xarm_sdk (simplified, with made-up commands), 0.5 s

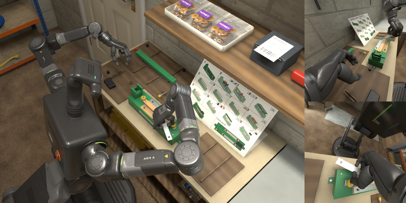R 415 -126 897, 19 -7 -98, -94 27 -21, 8, tips 17 30 108, 18 61 108, 6 45 63, -10 43 56, -22 42 51. L 418 310 948, -12 -51 -85, -85 49 -18, 35, tips 15 -22 124, 23 -72 125, 6 -72 125, -10 -40 66, -22 -39 59. Base. Camera -15 -746 2000, 32 55 -77, 86 -51 0
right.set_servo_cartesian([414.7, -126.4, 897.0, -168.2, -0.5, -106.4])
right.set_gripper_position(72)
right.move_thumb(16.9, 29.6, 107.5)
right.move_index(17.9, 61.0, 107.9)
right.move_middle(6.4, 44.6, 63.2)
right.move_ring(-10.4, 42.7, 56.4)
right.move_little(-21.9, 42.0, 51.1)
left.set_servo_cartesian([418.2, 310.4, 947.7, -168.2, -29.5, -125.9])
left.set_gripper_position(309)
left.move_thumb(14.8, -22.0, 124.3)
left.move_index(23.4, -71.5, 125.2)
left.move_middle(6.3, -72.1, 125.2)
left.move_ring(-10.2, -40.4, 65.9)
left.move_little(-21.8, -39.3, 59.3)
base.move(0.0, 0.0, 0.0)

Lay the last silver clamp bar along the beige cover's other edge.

right.set_servo_cartesian([416.8, -38.3, 891.8, -164.9, -3.4, -83.6])
right.set_gripper_position(0)
right.move_thumb(17.2, 35.1, 103.2)
right.move_index(19.1, 52.8, 104.5)
right.move_middle(6.4, 44.7, 63.8)
right.move_ring(-10.1, 42.6, 56.7)
right.move_little(-21.4, 41.9, 51.4)
left.set_servo_cartesian([418.2, 310.7, 947.8, -168.1, -29.5, -125.9])
left.move_thumb(14.6, -22.3, 124.3)
left.move_index(23.4, -71.1, 125.2)
left.move_middle(6.3, -71.7, 125.2)
left.move_little(-21.5, -39.3, 59.4)
base.move(0.2, 0.1, 0.0)
